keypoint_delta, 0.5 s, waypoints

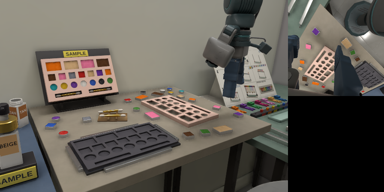R 250 190 640, 0 100 0, -55 0 -84, 90. Base. Camera 291, 1 31 95, 100 -2 0

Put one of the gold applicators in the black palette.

R500519500
